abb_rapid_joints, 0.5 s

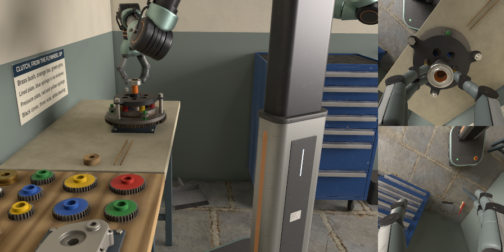R joints -23 51 133 46 -96 -58, 300 -338 227, 0 0 -100, 0 100 0, 126, tips 0 -75 146, 12 74 147, -12 74 147. L joints -6 27 115 31 -106 -69, 375 330 187, -1 -3 -100, -16 99 -3, 45, tips 0 32 146, 12 -30 147, -12 -31 147. Torso joints 917. Base. Camera -878 785 455, 83 -46 -32, -48 -88 1
T_ROB_R: MoveAbsJ [-22.7,50.6,132.6,45.7,-96.4,-58.3], vmax, fine, tool0;
T_ROB_R: g_MoveTo 126.1;
T_ROB_R: Set_thumb [0.0,-74.9,145.6];
T_ROB_R: Set_index [11.5,73.7,146.7];
T_ROB_R: Set_middle [-11.5,73.7,146.7];
T_ROB_L: MoveAbsJ [-6.1,27.5,114.6,30.5,-106.0,-68.5], vmax, fine, tool0;
T_ROB_L: g_MoveTo 45.2;
T_ROB_L: Set_thumb [0.0,31.8,145.5];
T_ROB_L: Set_index [11.5,-29.9,146.9];
T_ROB_L: Set_middle [-11.5,-31.1,146.7];
Set_torso [917.2];
Set_base [0.0,0.0,0.0];

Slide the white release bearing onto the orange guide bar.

T_ROB_R: MoveAbsJ [-22.7,50.6,132.6,45.7,-96.3,-58.3], vmax, fine, tool0;
T_ROB_R: Set_index [11.5,73.6,146.8];
T_ROB_R: Set_middle [-11.5,73.6,146.8];
T_ROB_L: MoveAbsJ [-7.0,24.7,110.0,27.3,-101.6,-71.7], vmax, fine, tool0;
T_ROB_L: g_MoveTo 30.1;
T_ROB_L: Set_thumb [0.0,25.3,144.5];
T_ROB_L: Set_index [11.5,-26.0,145.9];
T_ROB_L: Set_middle [-11.5,-25.5,145.7];
